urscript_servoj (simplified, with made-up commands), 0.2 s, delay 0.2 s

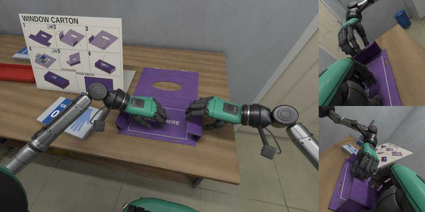R joints 18 41 -27 112 100 -54 -63, 407 -38 58, 9 55 -83, 11 82 56, 51, tips 16 11 125, 21 77 126, 4 78 125, -12 74 122, -28 76 109. L joints 11 41 -17 118 81 -68 -52, 389 101 22, 6 -27 -96, -17 95 -27, 25, tips 15 -27 123, 20 -67 125, 4 -67 126, -12 -67 122, -28 -69 109. Torso joints 250. Base. Head 12 45. Camera 128 16 476, 60 15 -78, 21 -98 -2
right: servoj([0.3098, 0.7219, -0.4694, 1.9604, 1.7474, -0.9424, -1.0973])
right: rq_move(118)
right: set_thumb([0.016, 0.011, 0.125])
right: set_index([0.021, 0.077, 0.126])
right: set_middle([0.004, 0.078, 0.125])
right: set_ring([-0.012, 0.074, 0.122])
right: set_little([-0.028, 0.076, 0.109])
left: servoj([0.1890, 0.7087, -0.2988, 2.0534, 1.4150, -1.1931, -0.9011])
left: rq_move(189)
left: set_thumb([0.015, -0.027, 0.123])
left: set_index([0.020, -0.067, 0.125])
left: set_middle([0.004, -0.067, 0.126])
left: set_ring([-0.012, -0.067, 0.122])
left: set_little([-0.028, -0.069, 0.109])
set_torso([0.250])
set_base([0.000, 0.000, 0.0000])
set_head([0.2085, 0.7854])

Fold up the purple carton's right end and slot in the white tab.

right: servoj([0.5599, 0.7079, -0.6433, 1.9143, 1.5624, -1.1372, -0.9190])
right: rq_move(161)
right: set_thumb([0.015, 0.019, 0.124])
right: set_index([0.021, 0.070, 0.125])
right: set_middle([0.004, 0.071, 0.125])
right: set_ring([-0.012, 0.069, 0.122])
right: set_little([-0.028, 0.071, 0.109])
left: servoj([0.1717, 0.7027, -0.3021, 2.0387, 1.4183, -1.1842, -0.9208])
left: rq_move(152)
left: set_thumb([0.022, -0.013, 0.126])
left: set_index([0.020, -0.066, 0.125])
left: set_ring([-0.012, -0.068, 0.122])
set_base([0.000, 0.000, 0.0001])
